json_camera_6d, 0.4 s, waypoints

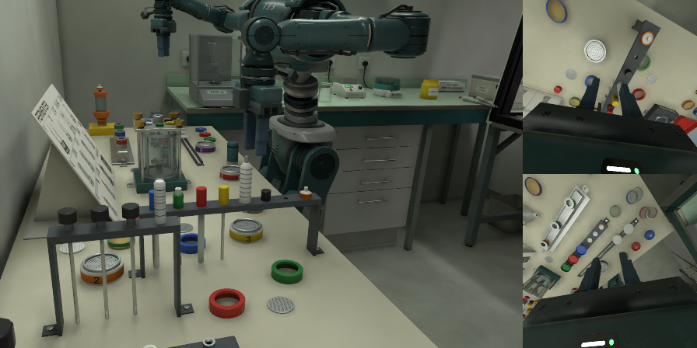R -363 -450 1659, -5 95 32, 23 -30 93, 34. L -12 -54 870, -5 95 31, 47 30 -83, 37. Base. Camera 449, 5 -95 -32
{"right": {"position": [-0.363, -0.450, 1.659], "rotation": [-0.971, -0.117, 0.208, 0.234, -0.297, 0.926], "gripper": 0.034}, "left": {"position": [-0.012, -0.054, 0.870], "rotation": [0.883, -0.104, 0.458, 0.467, 0.299, -0.832], "gripper": 0.037}, "base": [0.000, 0.000, 0.000]}

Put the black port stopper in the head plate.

{"right": {"position": [-0.363, -0.450, 1.659], "rotation": [-0.971, -0.117, 0.208, 0.234, -0.297, 0.926], "gripper": 0.034}, "left": {"position": [0.008, -0.023, 0.841], "rotation": [0.671, -0.193, 0.716, 0.740, 0.242, -0.628], "gripper": 0.037}, "base": [0.000, 0.000, 0.000]}
